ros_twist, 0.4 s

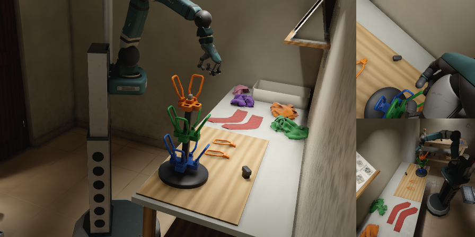R 405 -317 1335, -30 16 -94, 76 -56 -33, 15, tips 17 26 107, 17 68 108, 6 44 74. Base. Camera 64 -1761 1727, 14 91 -39, 99 -13 7

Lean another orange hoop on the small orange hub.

twist: {linear: {x: 0.112, y: 0.124, z: -0.178}, angular: {x: -0.13, y: -0.39, z: 0.00}}
gripper: {position: 0.015}
thumb: {thumb_x: 0.000, thumb_y: 0.000, thumb_z: 0.000}
index: {index_x: 0.000, index_y: 0.000, index_z: 0.000}
middle: {middle_x: 0.000, middle_y: 0.000, middle_z: 0.000}
cmd_vel: {linear: {x: 0.000, y: 0.000}, angular: {z: 0.000}}
